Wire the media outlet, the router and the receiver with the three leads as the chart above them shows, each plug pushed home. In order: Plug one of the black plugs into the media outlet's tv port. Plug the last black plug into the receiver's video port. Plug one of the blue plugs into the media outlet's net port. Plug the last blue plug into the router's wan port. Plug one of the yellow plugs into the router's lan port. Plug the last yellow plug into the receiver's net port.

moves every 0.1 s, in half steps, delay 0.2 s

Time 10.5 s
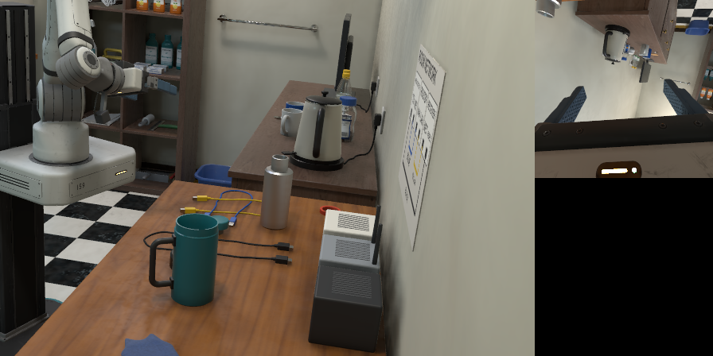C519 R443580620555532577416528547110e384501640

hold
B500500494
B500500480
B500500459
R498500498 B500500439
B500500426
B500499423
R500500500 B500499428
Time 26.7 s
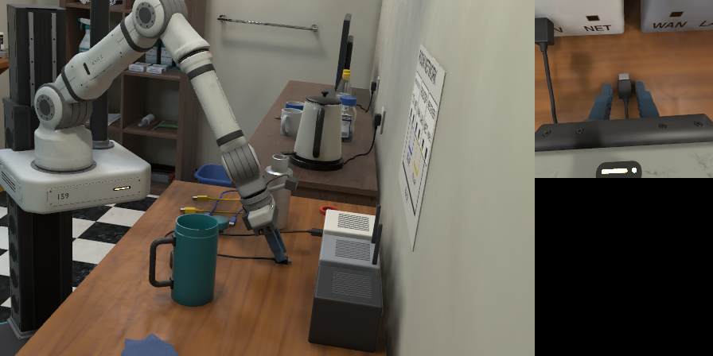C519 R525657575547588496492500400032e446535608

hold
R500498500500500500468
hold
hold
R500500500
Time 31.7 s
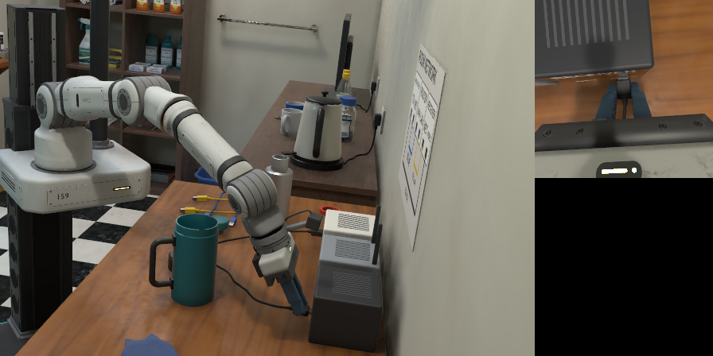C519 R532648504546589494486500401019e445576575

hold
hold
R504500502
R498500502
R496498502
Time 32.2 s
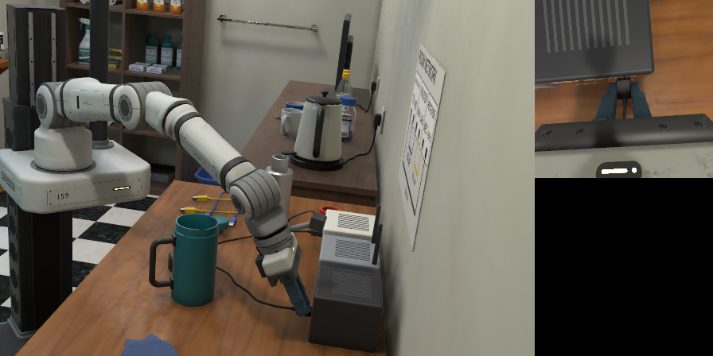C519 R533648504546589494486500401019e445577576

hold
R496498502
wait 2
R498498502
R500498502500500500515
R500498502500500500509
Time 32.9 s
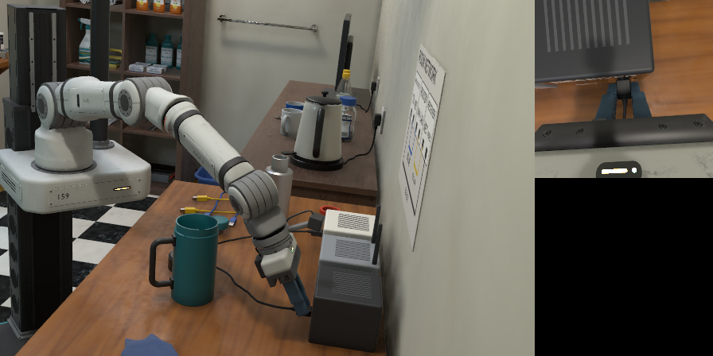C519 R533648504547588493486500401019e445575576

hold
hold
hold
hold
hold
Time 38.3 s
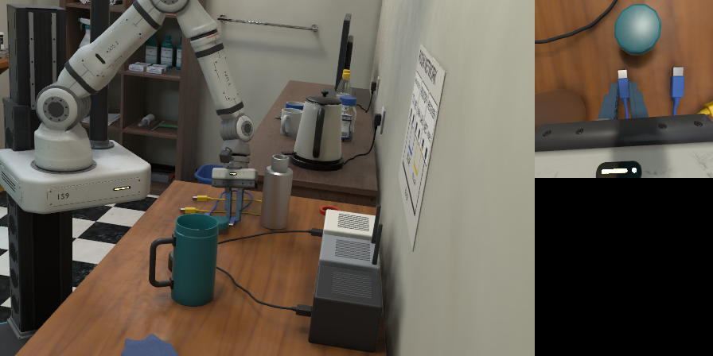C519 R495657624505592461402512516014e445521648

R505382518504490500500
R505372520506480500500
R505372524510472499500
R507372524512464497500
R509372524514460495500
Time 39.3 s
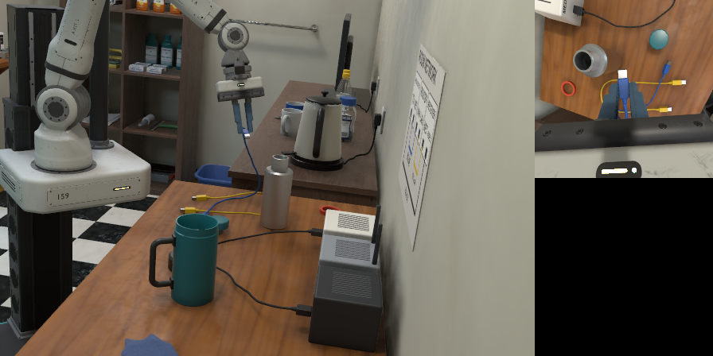C519 R498595635525595482406519470014e397499649

R519388489496450494500
R525448447488452497500
R529516410482454501500
R531564396478456501500
R529580398478456501500
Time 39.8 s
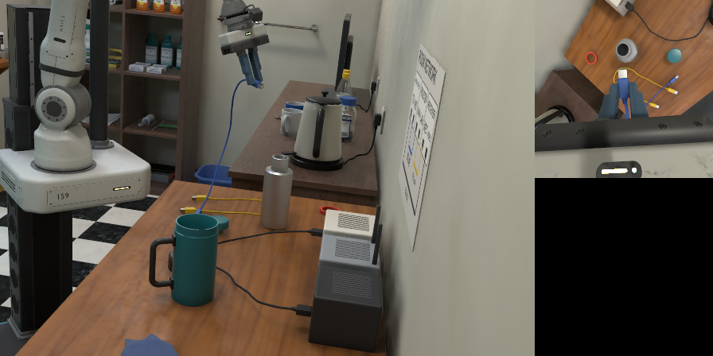C519 R502572630535593492429521433014e393499647

R525588403480458499500
R525590405484460501500
R525590405486462501500
R525588405486462499500
R525590405488466499500
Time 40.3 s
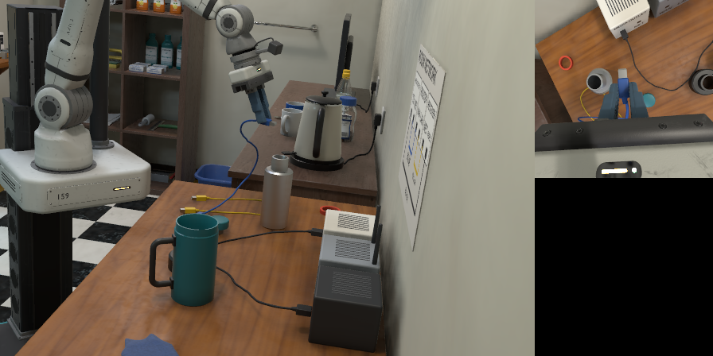C519 R510592605537592492460508409014e409503638

R527592408490470499500
R534600422494478498500
R541606436496488500500
R550612459
R557614483498498500500
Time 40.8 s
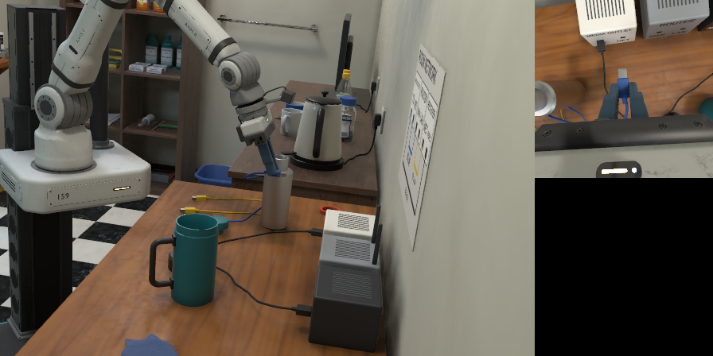C519 R518616582540591495485501401014e428514622

R560608507
R557596519
R547576524
R535556520
R521530513
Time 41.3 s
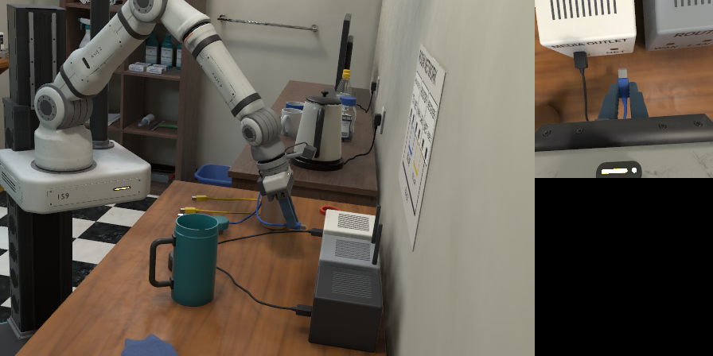C519 R532643580540592495487500401014e446531616

hold
hold
hold
hold
hold
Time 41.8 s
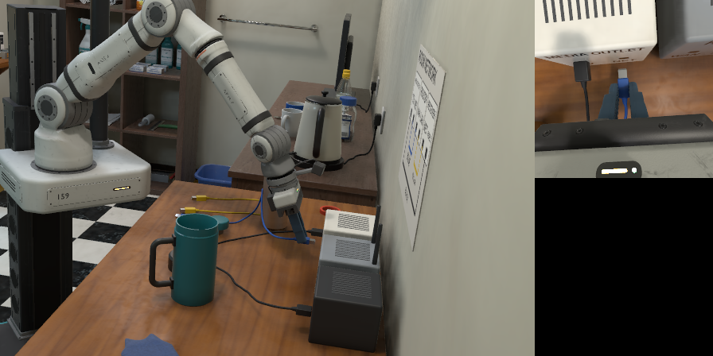C519 R536648582540591495486500401014e449533616

hold
hold
hold
hold
hold
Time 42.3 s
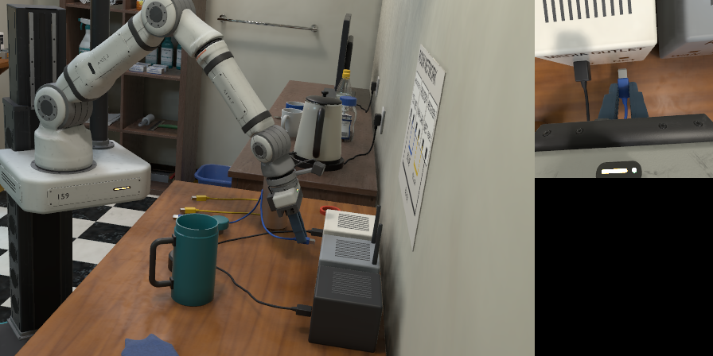C519 R536648582540591495486500401014e449533616

hold
hold
hold
hold
hold
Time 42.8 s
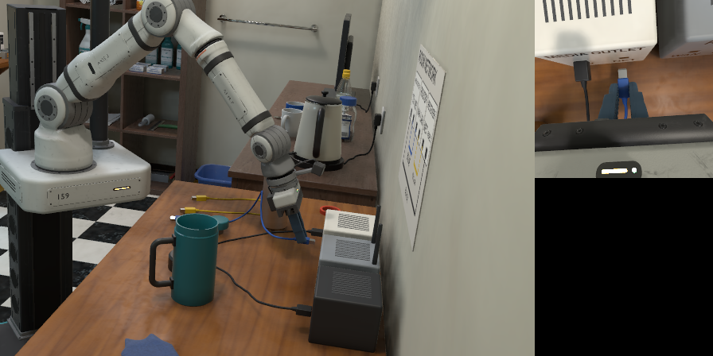C519 R536648582540592495486500401014e449533616

hold
R500500500
R506500498
R512500493
R514500493
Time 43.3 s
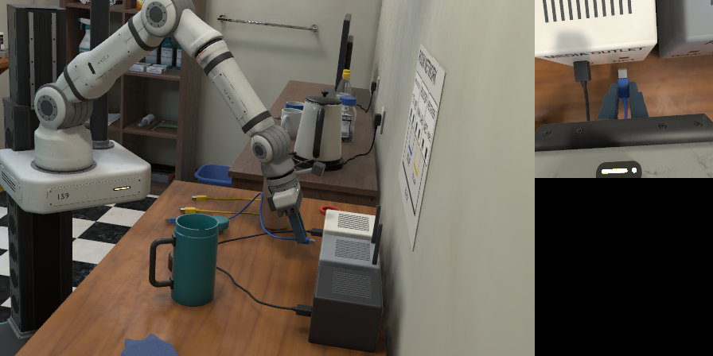C519 R536648582540592495486500401014e450534616

R512500495
R510498499
R510500499
R512500499
R514500499
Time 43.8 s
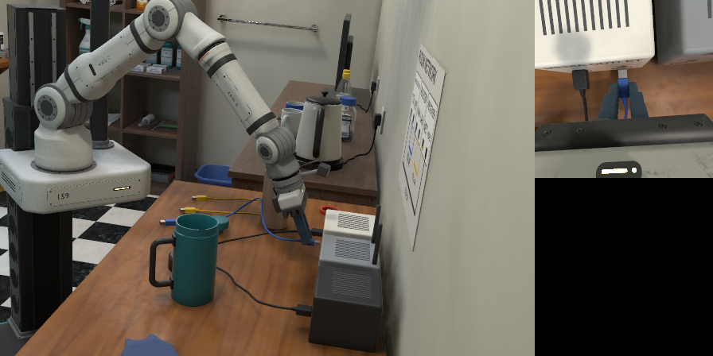C519 R539648581540592495486500401014e451536615

R516500499
R518500499
R520500499500500498500
R522500499
hold
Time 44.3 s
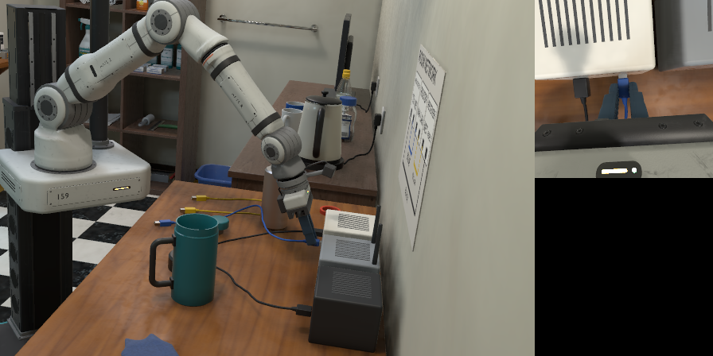C519 R542648581539592495486500401014e453538615

hold
hold
R504500502
R498500502
R496500502
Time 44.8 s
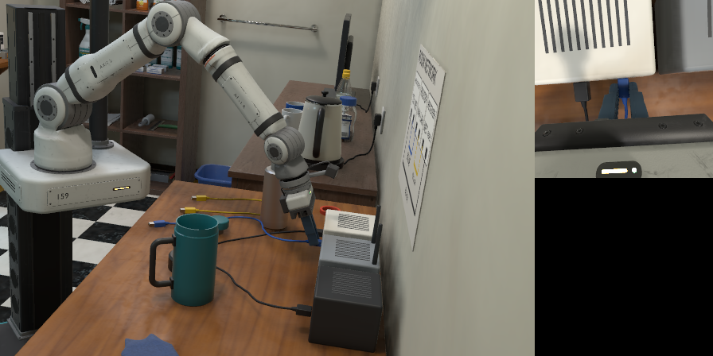C519 R543648581539592495486500401014e453538615

hold
R496500502
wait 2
R498500502
R500500502500500502515
R500500502500500502509
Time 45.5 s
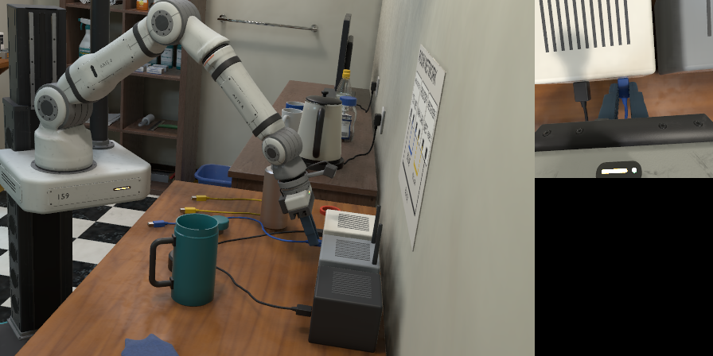C519 R543648581541591494486500401014e453537615

hold
hold
hold
hold
R494470504500500500513
R482440509502502500500
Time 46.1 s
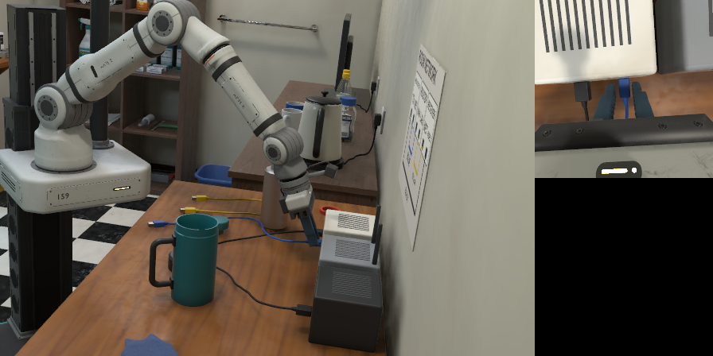C519 R543648581540592494486500401023e453538615

R457420516506518500500
R433424523510536499500
R419448528516552497500
R413476530520562497500
R417496528520566499500
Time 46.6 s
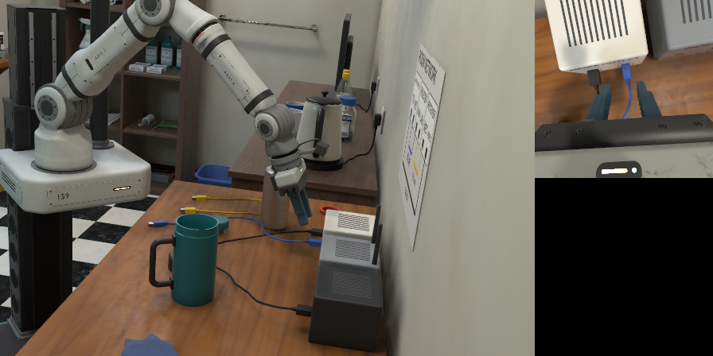C519 R533633585540592492469505405036e440522621

R423502528520566499500
R425504526520568497500
R427504524522568497500
R431502524522568495500
R433502523520568495500
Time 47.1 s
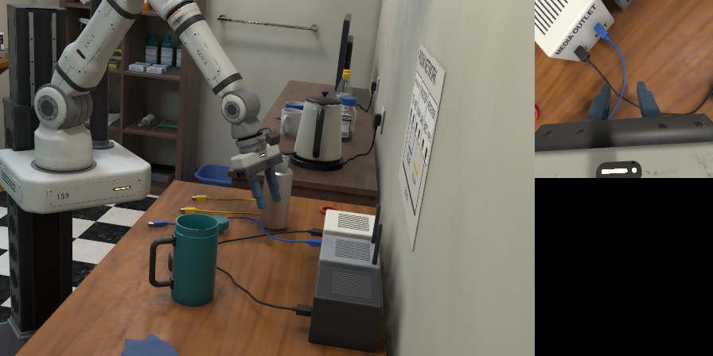C519 R512632592536592486422521441036e429513628

R433502523518568501500
R433504523518568507500
R433504523517568513500
R431504524515566517500
R429506524511566521500
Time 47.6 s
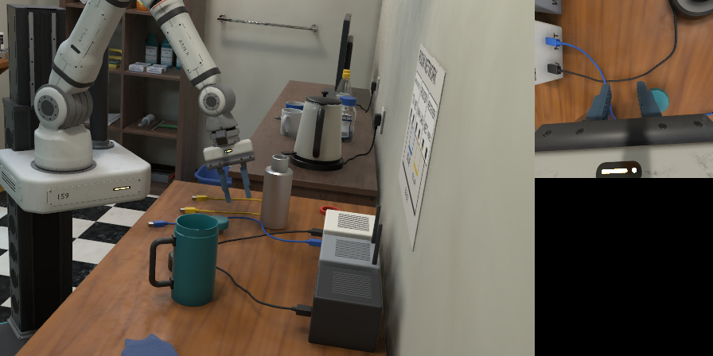C519 R494633598525595483403526501036e421508632

R429508522505566526500
R429514522501566528500
R429520524498566530500
R427526524492564530500
R425532524488562531500
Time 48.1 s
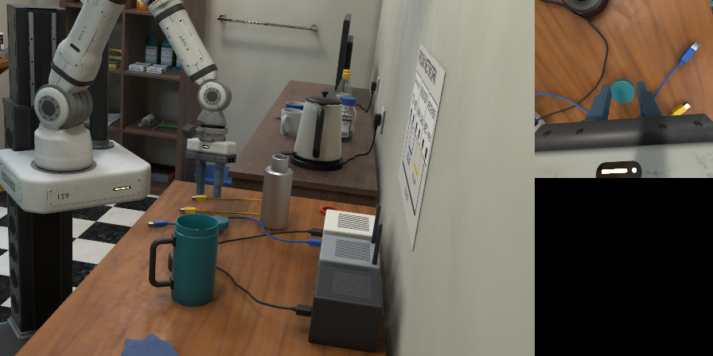C519 R475635604494598482418506557036e422508635

R427540524483560527500
R431546524483552525500
R443544521489532517500
R457536516496514506500
R474520509
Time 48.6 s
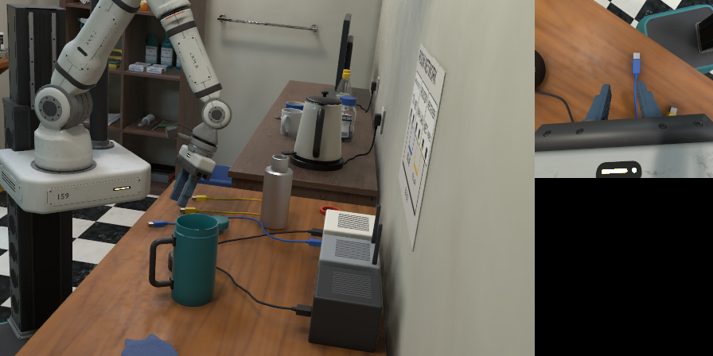C519 R457645610461590482457499590036e433514634

hold
R500502500500500500500
hold
R500502500500500500491
R494514496
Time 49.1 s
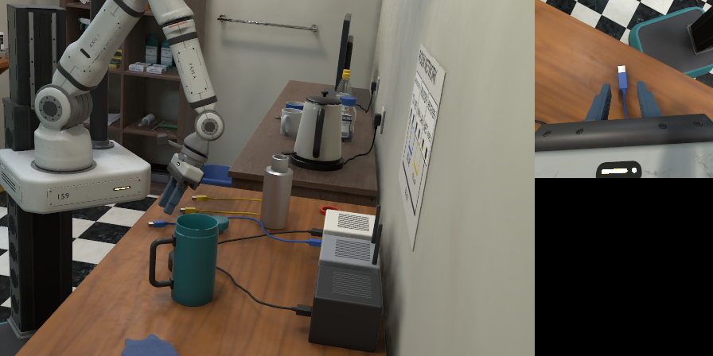C519 R452649611460590482459500591036e434515634

R486528493
R486532493
R492530496500498500500
R498524498
R500518498
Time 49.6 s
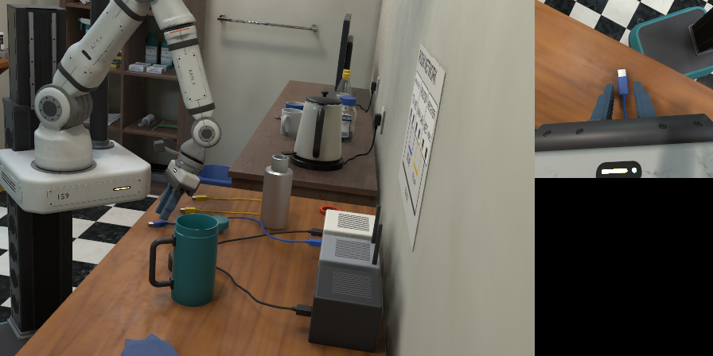C519 R450654610460590482459500591027e438518632

R500510500
hold
hold
R500498500500500500473
hold
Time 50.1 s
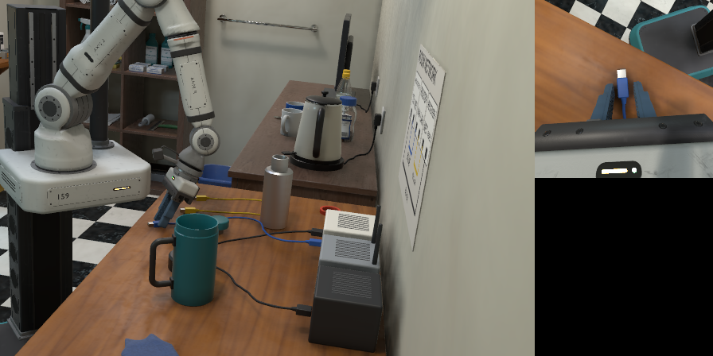C519 R450658610460590482459500591027e440519631

hold
hold
hold
hold
hold
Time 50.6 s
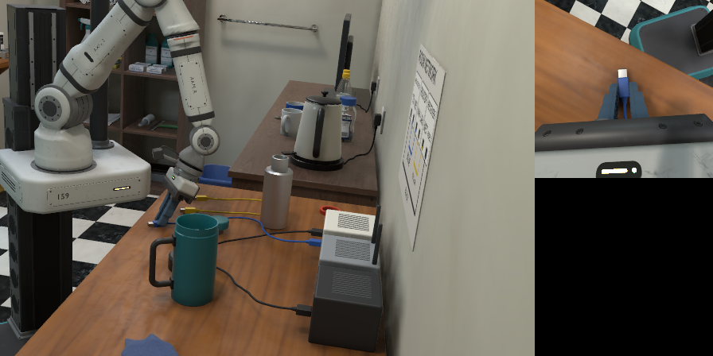C519 R450658610460590482459500591014e440519631

hold
R508468500
R516432499500498500500
R524398497504492496500
R530380494508484494500
R538370496511468485500
R540368502513454479500
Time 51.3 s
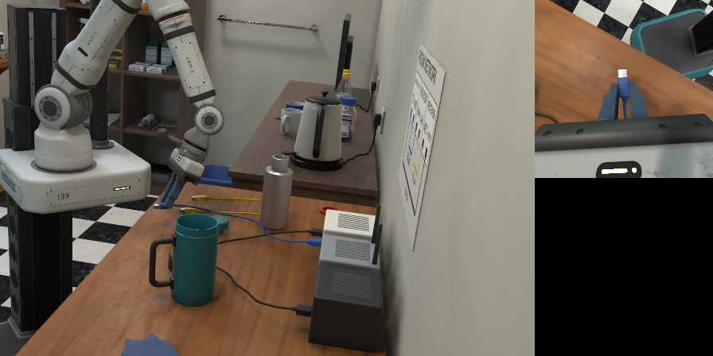C519 R455639610464591482453499588014e425509636

R542370508515442473500
R547374512513436471500
R549378518508434470500
R547382522506432470500
R551386519501430472500
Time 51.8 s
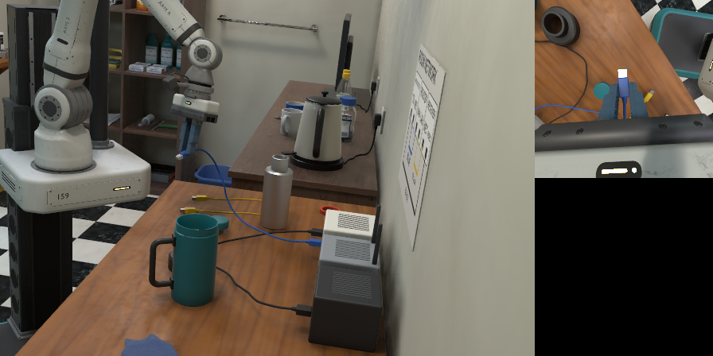C519 R466605612496598482416506554014e393499645

R558392507497428474500
R573412480489428479500
R583434448483428483500
R586468422480428491500
R581496404476428499500
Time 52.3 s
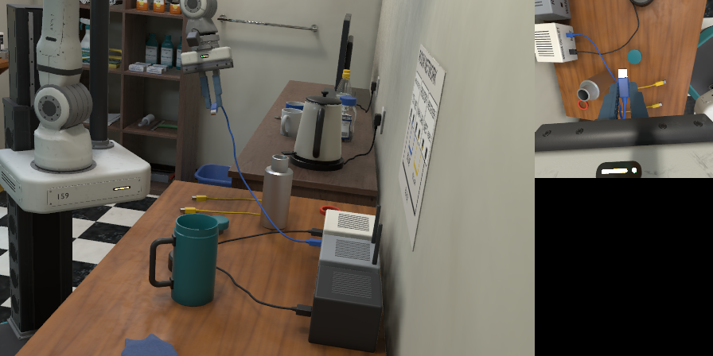C519 R483580610527595485404527493014e383498648

R577512394474428501500
R577518392474428503500
R577520390476430503500
R578526390476430501500
R577540396478434499500
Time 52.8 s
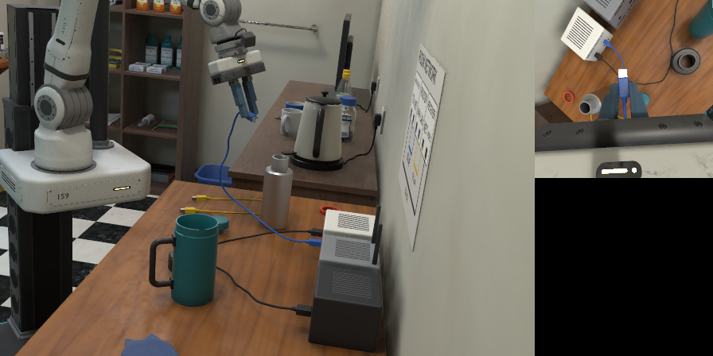C519 R504582583536592487429518432014e405502635

R575558406480438499500
R568586426482442499500
R557610447484448499500
R543626470488464499500
R531632486492478498500
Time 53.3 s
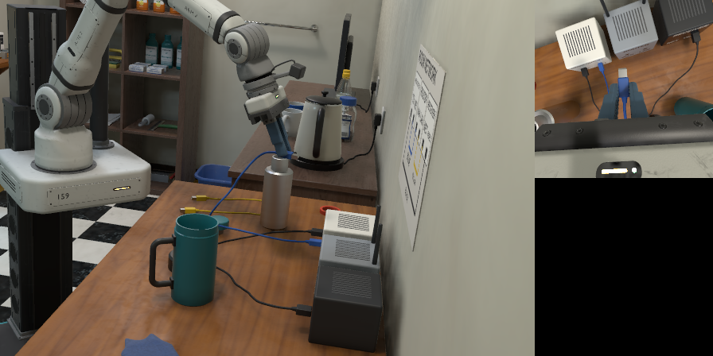C519 R522599562542590493476504403014e426515617

R526636497496488498500
R524636501498496500500
R524630501
R522620499
R516596499
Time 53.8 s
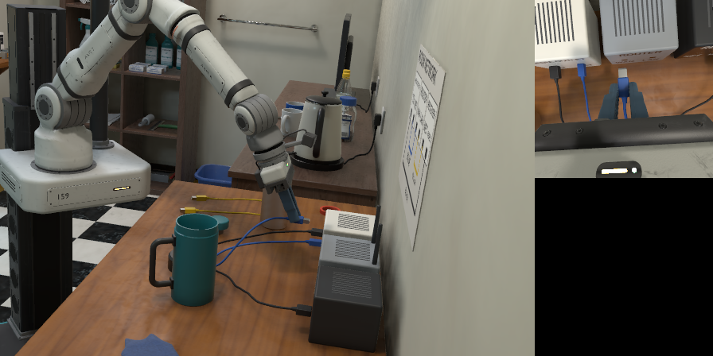C519 R530633559543590494486500401014e441530607

R510570499
R506536502
hold
hold
hold
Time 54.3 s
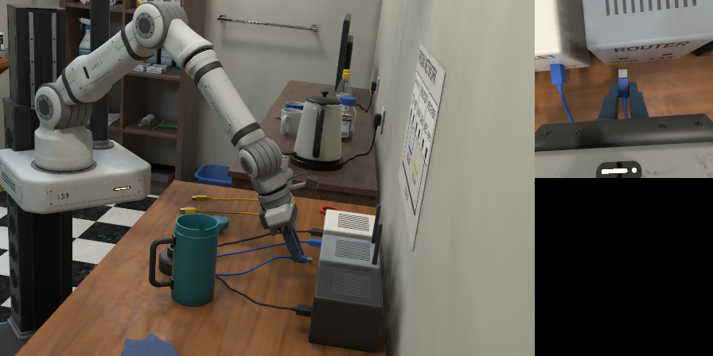C519 R533649559543590494486500401014e447539603

hold
R504498498
R510498493
R514498493
R512498497
R512498499
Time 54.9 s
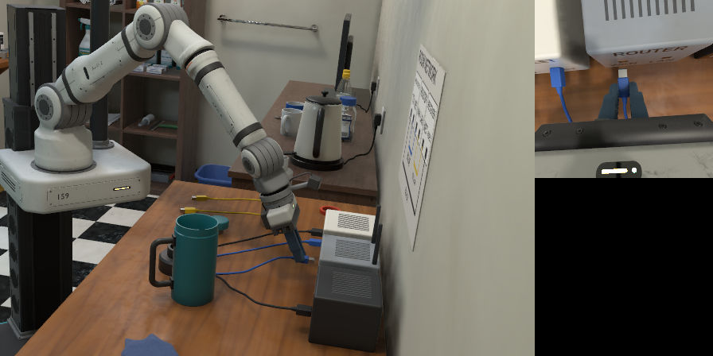C519 R535648558543590494486500401014e448540603

R510500499
R512500499
R514500499
R518498499
R520500499
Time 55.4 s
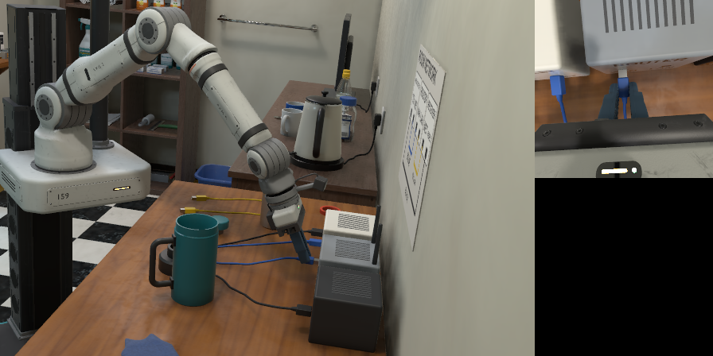C519 R537648557543590494486500401014e449542603

R520500499
R522500499
R518502499
hold
hold
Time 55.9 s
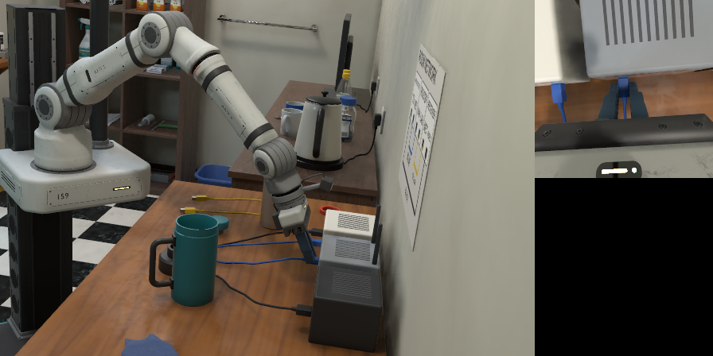C519 R539648557542591494486500401014e451544603

R506502502
R498502502
R496502502
hold
hold
R500500502
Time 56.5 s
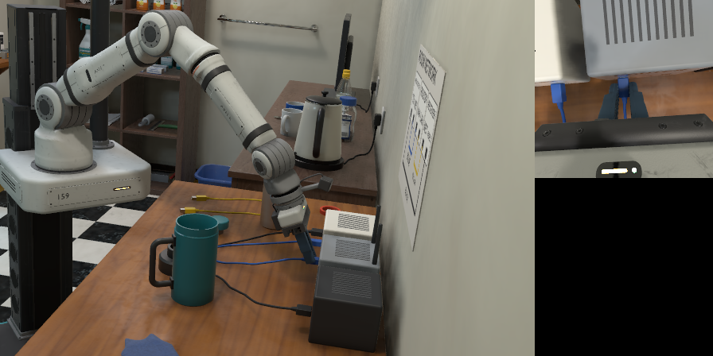C519 R539648557544590494486500401014e450543603

R502500502500500500515
R502500502500500500509
hold
hold
hold
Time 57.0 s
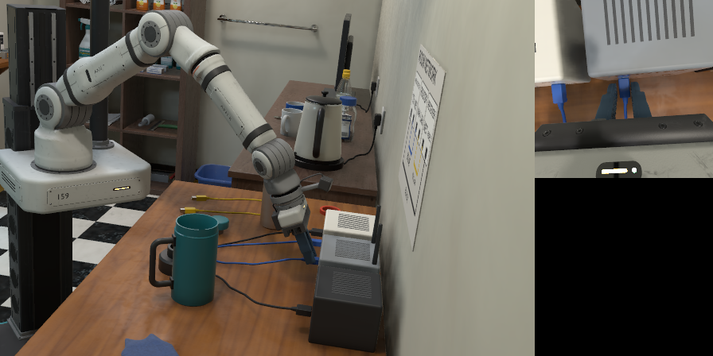C519 R540648557543590494486500401023e450543603

hold
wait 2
R494468508500500500513
R487436519500502500500
R468416542506516500500
R447424565512534501500
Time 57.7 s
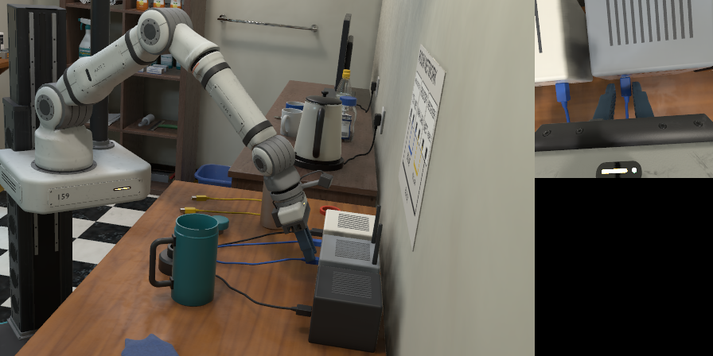C519 R538642559544590493485500401023e448538605

R436450577518552501500
R432480582522564499500
R436500577524572499500
R440502573524572499500
R443502569524572497500
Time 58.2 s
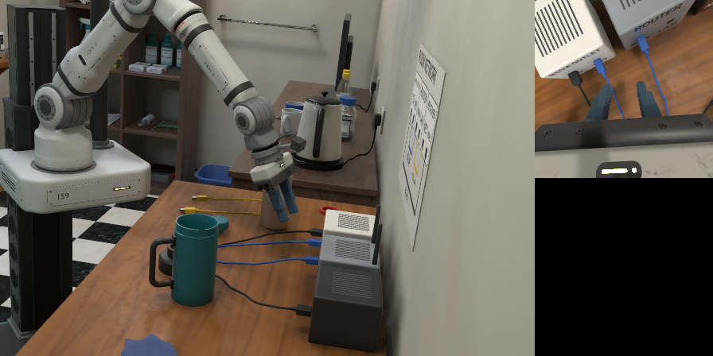C519 R523632577540591488442515420036e436520619

R445504565526572497500
R447504565526572497500
R449502563526572497500
R449502561524572499500
R449504561524570505500
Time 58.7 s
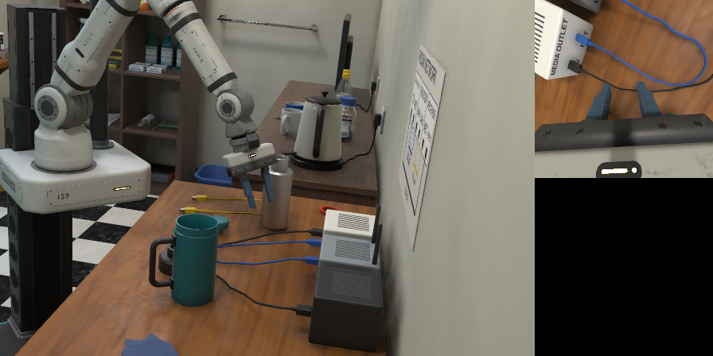C519 R509632595534593484408529475036e428512629

R447504561523570513500
R447504559521572521500
R445506559515572525500
R445508559512570529500
R443512559506568532500
